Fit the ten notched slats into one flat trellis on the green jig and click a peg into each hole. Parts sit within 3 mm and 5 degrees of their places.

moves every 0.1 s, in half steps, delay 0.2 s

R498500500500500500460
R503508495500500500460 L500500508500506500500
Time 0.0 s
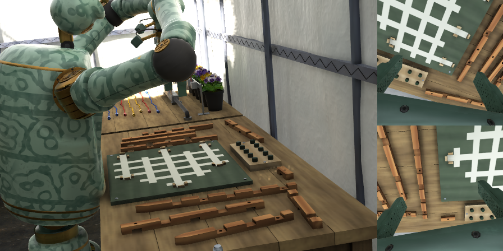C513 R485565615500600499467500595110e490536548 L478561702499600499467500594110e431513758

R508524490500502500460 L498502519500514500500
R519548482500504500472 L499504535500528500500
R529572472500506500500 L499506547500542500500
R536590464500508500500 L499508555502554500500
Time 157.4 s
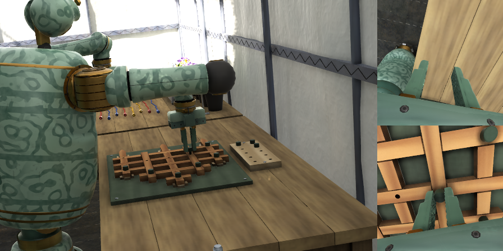C513 R488624685500600500597500525015e514557618 L415595779500600500597500523037e342548771

R500510500
R500520500
R500526500
R500526500
R500520500
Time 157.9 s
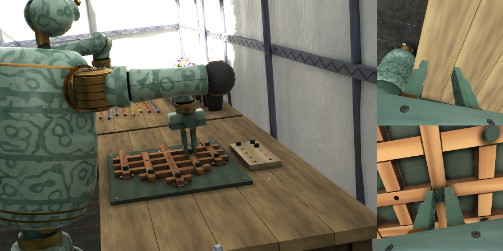C513 R488626685500600500597500525015e514559619 L415595779500600500597500523037e342548771

hold
hold
R500512498
R500506498500500502516
R500504500
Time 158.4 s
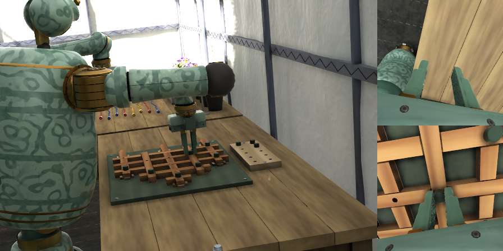C513 R488626685500600500597500525015e514559619 L415595778500600500597500523037e342548771

hold
R498502498
hold
hold
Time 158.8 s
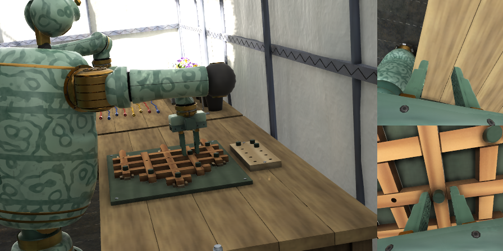C513 R489627685500600501597500525031e514559618 L415595779500600500597500523037e342548771

R498484498
R504468499
R532452506
R562450512
R589462519
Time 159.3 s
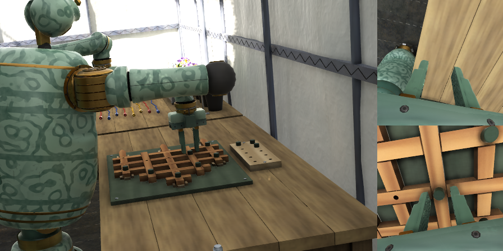C513 R489622685499600500597501525031e514556618 L415595779500600500597500523037e342548771

R606478522498500498500
R617490524
R617498524
R612502523
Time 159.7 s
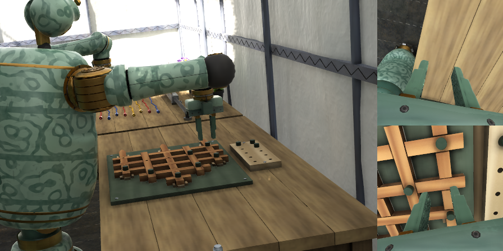C513 R509616690499600500597501525031e514552619 L415595779500600500597500523037e342548771

R608504522
R595508518
R576512516
R551518510
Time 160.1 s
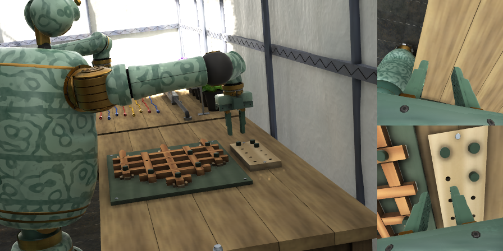C513 R532616695499600500597501525031e512553627 L415595779500600500597500523037e342548771

R530520506
R513514504
hold
R500500500
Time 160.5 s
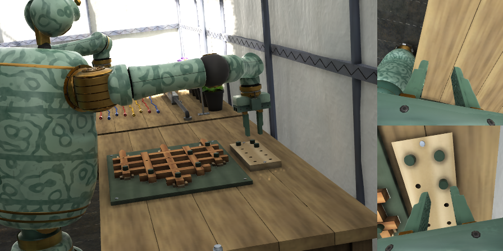C513 R542620697499600500597501525031e510555633 L415595779500600500597500523037e342548771

hold
R500502500
R500512500
R500522500502500500500
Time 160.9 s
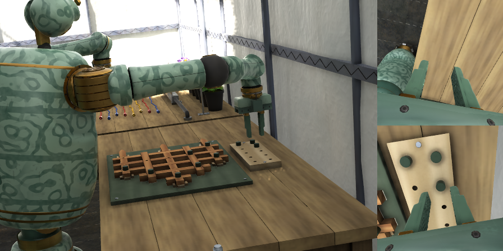C513 R542620697500600500597500525031e510555633 L415595779500600500597500523037e342548771

R502530500
R502532500502500500495
R500528500
R498518498
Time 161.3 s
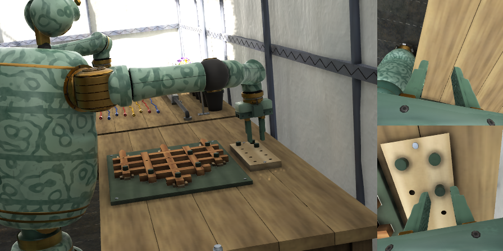C513 R542626697500600501597500525027e510559633 L415595779500600500597500523037e342548771

R498508498
hold
hold
R500498500500500500474
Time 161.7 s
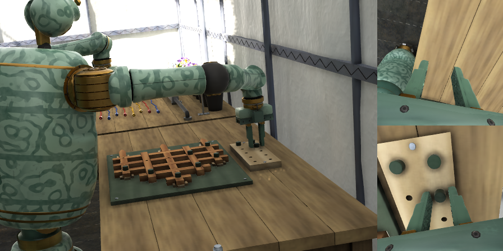C513 R542629697500600501597500525026e510560633 L415595779500600500597500523037e342548771

hold
hold
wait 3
R500480498
R493460497
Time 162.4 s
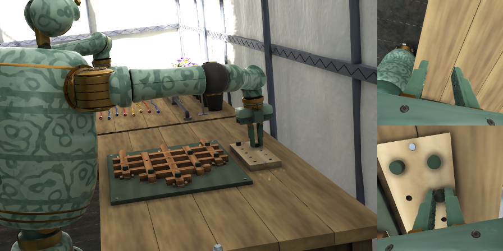C513 R542628697500600501597500525015e510560633 L415595779500600500597500523037e342548771

R468442494
R438438488
R406454480
R385476476
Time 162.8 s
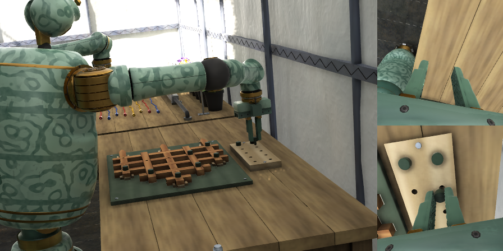C513 R538620696501600501597499525015e512554628 L415595779500600499597500523037e342548771

R373492474
R371496474
R368498473498500502500
R370500472
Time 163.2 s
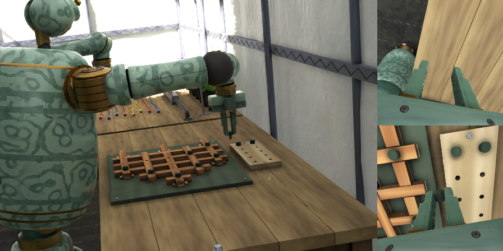C513 R515615691501600501597499525015e514552619 L415595779500600499597500523037e342548771

R373502474
R377504475
R390508479
R409514481498500502500
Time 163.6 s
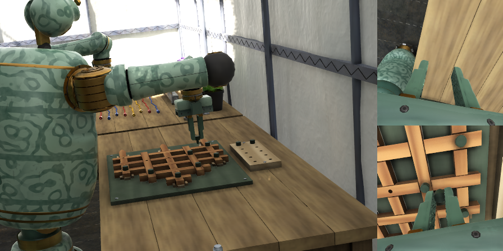C513 R489615686501600501597499525015e514553619 L415595779500600499597500523037e342548771

R437520488
R462522493
R481514496
hold
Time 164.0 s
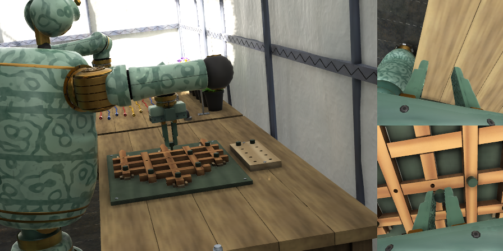C513 R472619683500600500597500525015e513556624 L415595779500600500597500523037e342548771

hold
hold
R500508500
R500516500
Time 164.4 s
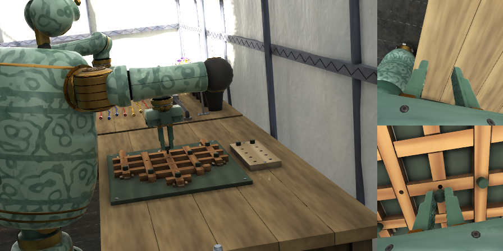C513 R471620682500600500597500525015e513556624 L415595779500600500597500523037e342548771

R500520500
R500518500
R500510500
hold
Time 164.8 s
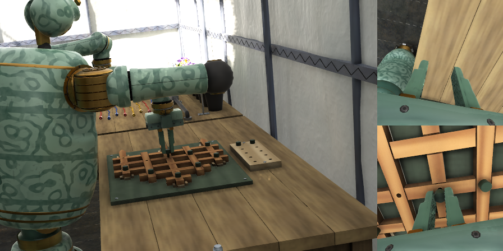C513 R471623682500600500597500525015e513558624 L415595779500600500597500523037e342548771

hold
R498512500
R498520500
R500526500
R500528500
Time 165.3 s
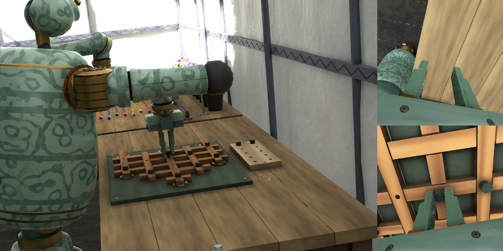C513 R471625682500600500597500525015e513559625 L415595779500600500597500523037e342548771

hold
R500518500
hold
hold
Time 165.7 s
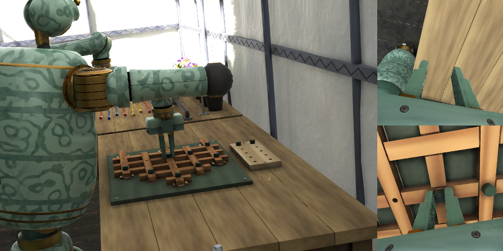C513 R471626682500600500597500525015e513560624 L415595778500600500597500523037e342548771

R500510500
R500504500500500502516
R500502500
R498498500500500500500
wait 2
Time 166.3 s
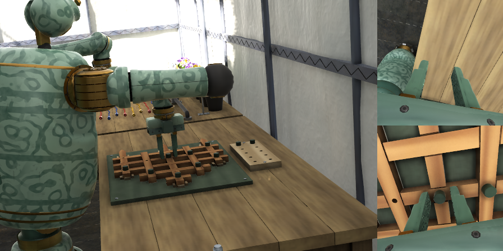C513 R471627682499600500597501525031e513560624 L415595779500600500597500523037e342548771

hold
R502480500
R509462502
R538450515
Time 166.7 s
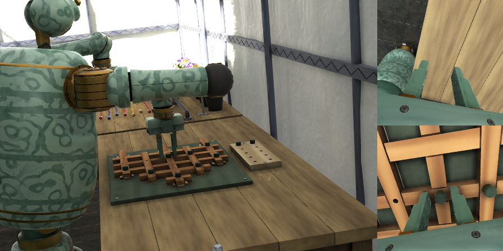C513 R471626683500600500597500525031e513559624 L415595779500600500597500523037e342548771

R571454531
R600468542
R613484547
R617494548
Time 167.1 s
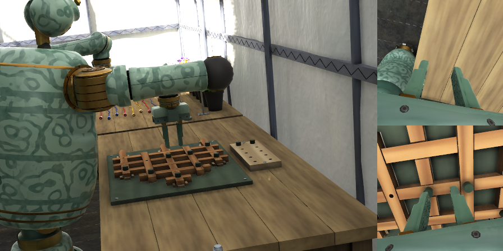C513 R481617687500600500597500525031e513553622 L415595779500600500597500523037e342548771

R617498548
R616500549
R613504547
R600508542
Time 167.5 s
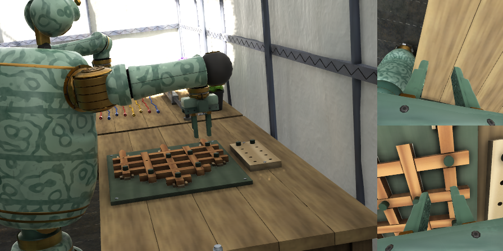C513 R506616697499600500597501525031e512552627 L415595779500600500597500523037e342548771

R582512535
R556518524
R533522514
R515516505
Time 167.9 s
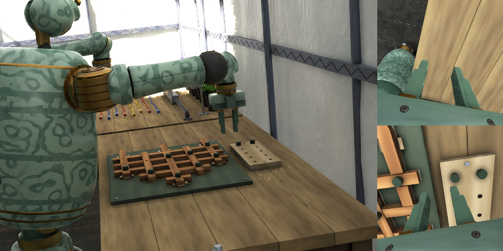C513 R525617706499600500597501525031e509554637 L415595779500600500597500523037e342548771

R505506503500500498500
hold
hold
R500512498
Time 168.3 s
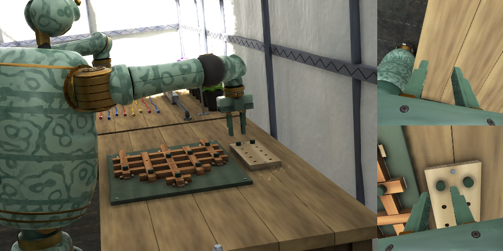C513 R528620707500600500597501525031e508555639 L415595779500600500597500523037e342548771

R500524500
R500532500
R500532500502500498495
R500528498
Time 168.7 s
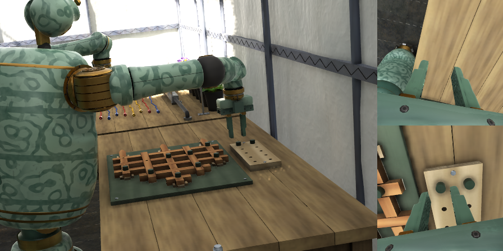C513 R528623707500600500597500525031e508557639 L415595779500600500597500523037e342548771

R500518498
R500508500
hold
hold
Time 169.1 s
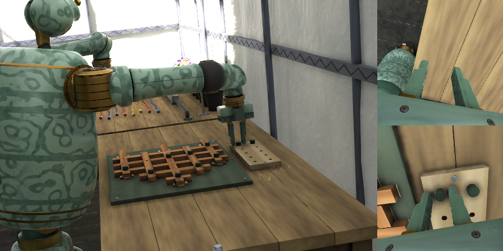C513 R528629707501600501597499525026e508560639 L415595779500600500597500523037e342548771

R498498498500500500474
hold
R500500498
hold
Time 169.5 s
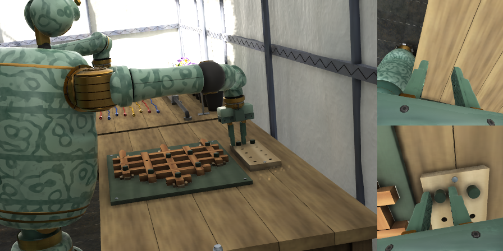C513 R528629707501600501597499525016e508560639 L415595779500600500597500523037e342548771

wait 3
R500482500
R496462499
R476444490
R451438481
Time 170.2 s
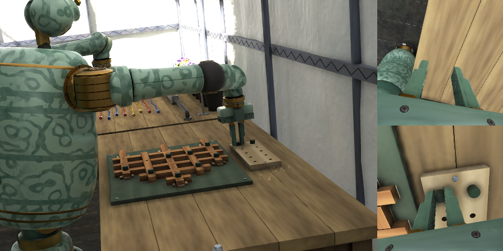C513 R528626707501600501597499525015e508558638 L415595779500600499597500523037e342548771

R421452471
R397472461
R386488457
R383496456
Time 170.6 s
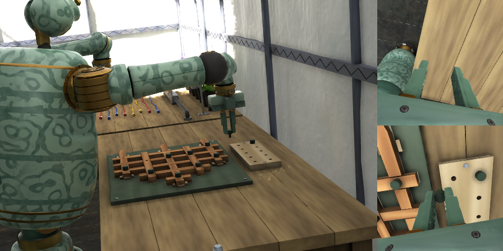C513 R516616703501600501597498525015e511552630 L415595779500600499597500523037e342548771

R381498456
R382500458
R382500458
R381500456499500504500
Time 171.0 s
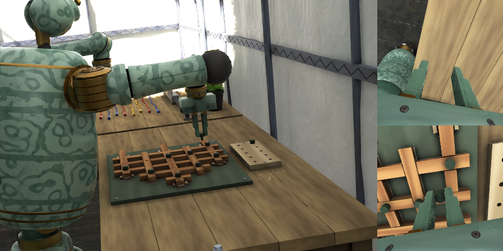C513 R493615694502600501597498525015e512552625 L415595779500600499597500523037e342548771

R384502458
R388504459
R403510464
R421514473
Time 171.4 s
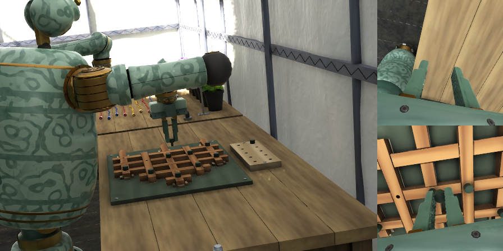C513 R469616685501600500597499525015e512553628 L415595779500600500597500523037e342548771

R445518480
R467520488
R484514493
hold
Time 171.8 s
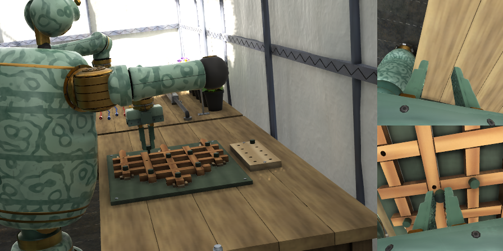C513 R455619680500600500597500525015e510557634 L415595779500600500597500523037e342548771

hold
hold
R500506500
R502514502
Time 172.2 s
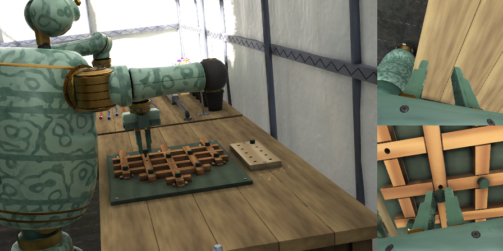C513 R454620679500600500597500525015e510558634 L415595779500600500597500523037e342548771

R502520502
R500518500
R498512498
hold
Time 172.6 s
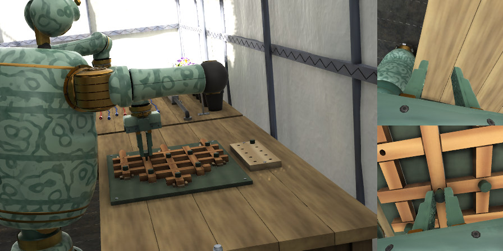C513 R454623680500600500597500525015e510560634 L415595779500600500597500523037e342548771

hold
hold
R500512498
R500520498
R500526498
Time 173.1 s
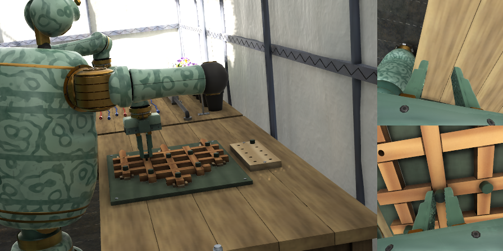C513 R454624679500600500597500525015e510560634 L415595779500600500597500523037e342548771

R500528498
hold
R500518498
hold
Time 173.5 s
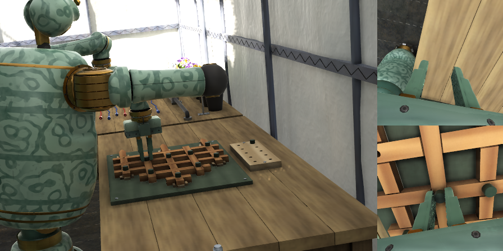C513 R454626680500600501597500525015e510562634 L415595779500600500597500523037e342548771

hold
R500510498
R500502498498500500516
R500500498
R498500500500500500500
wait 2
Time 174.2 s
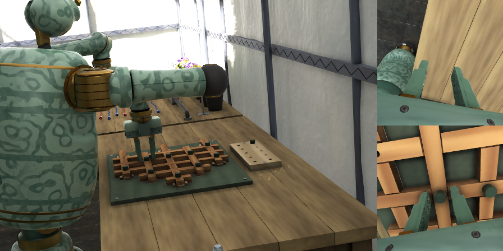C513 R454626679500600500597500525031e510562634 L415595779500600500597500523037e342548771

hold
R502480500
R509460502
R541450512
R576454526
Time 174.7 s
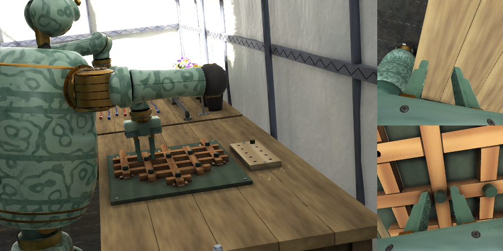C513 R454624680500600500597500525031e510559634 L415595779500600500597500523037e342548771

R605468535
R618484538
R624494541
R626498541
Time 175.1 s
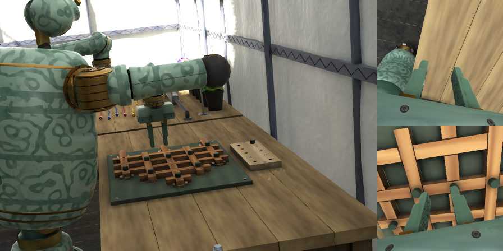C513 R471616685500600500597500525031e512553626 L415595779500600500597500523037e342548771

R626500541
R624500541
R624500541
R624500541
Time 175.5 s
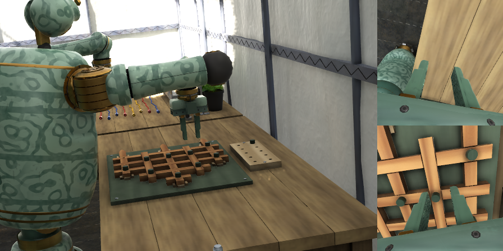C513 R497616694499600500597501525031e512551625 L415595779500600500597500523037e342548771

R622502541
R618504540
R603508535
R585512530
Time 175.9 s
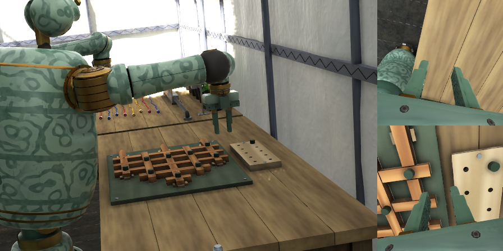C513 R523616703499600500597501525031e510552634 L415595779500600500597500523037e342548771

R559518521
R535520512499500496500
R515516505
hold
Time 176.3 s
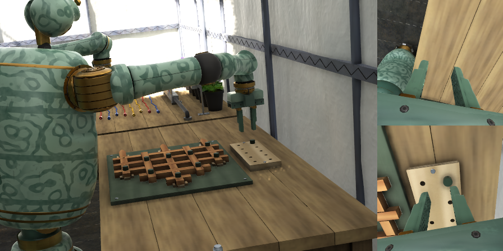C513 R539618709499600500597501525031e505555646 L415595779500600500597500523037e342548771

hold
hold
R500512500
R500524502
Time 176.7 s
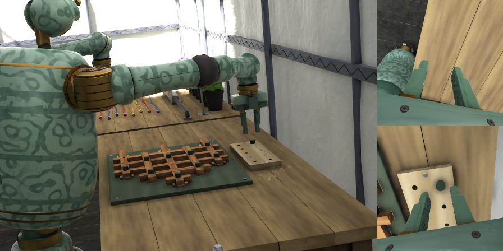C513 R540620709500600500597500525031e504556647 L415595779500600500597500523037e342548771

R498532502
R500532500500500500495
R500526500
R498518500
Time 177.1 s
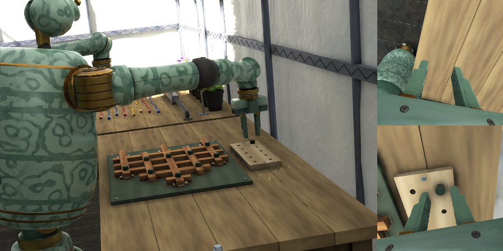C513 R540625710500600500597500525031e503560648 L415595779500600500597500523037e342548771

R498508500
hold
hold
R500498498500500500474
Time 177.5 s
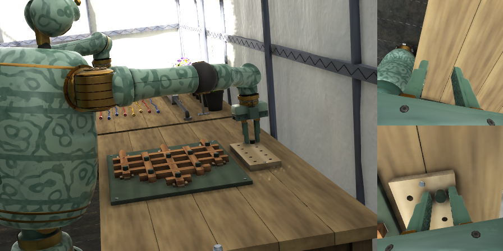C513 R540629710500600500597500525026e503561649 L415595779500600500597500523037e342548771

hold
hold
hold
hold
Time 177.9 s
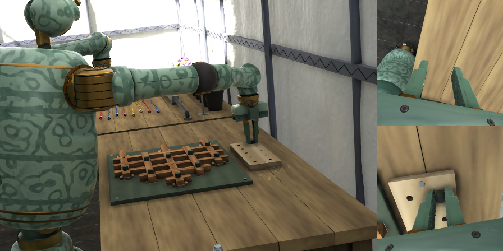C513 R540629710500600500597500525015e503561649 L415595779500600500597500523037e342548771

hold
R500482500
R496462499
R473442495
R443438491
R414452486
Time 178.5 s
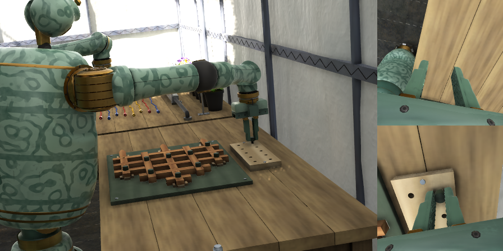C513 R539624710500600500597500525015e505557646 L415595779500600499597500523037e342548771

R389474483
R376490481500500502500
R374496482e511502471
R374498482
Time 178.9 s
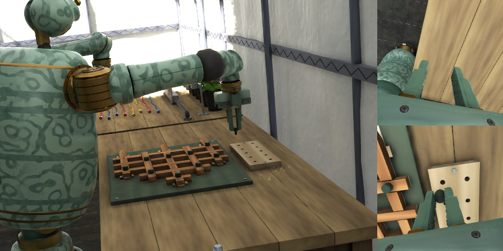C513 R521616707501600500597499525015e510551635 L415595779500600499597500523037e342548771

R374500482
R372500482
R372500482
R372500482
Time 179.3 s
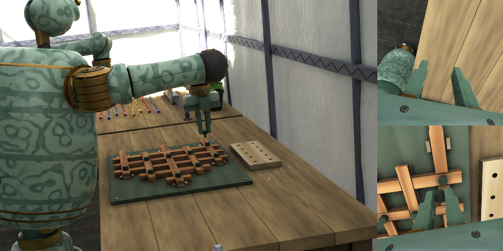C513 R495615703501600500597499525015e510552633 L415595779500600499597500523037e342548771

R372500482
R372500482
R374500482
R374502482
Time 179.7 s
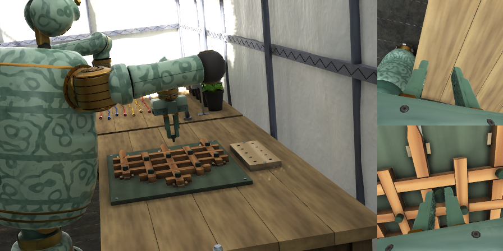C513 R469615699501600500597499525015e507553640 L415595779500600499597500523037e342548771

R380504483
R397508485
R416512488
R443518491
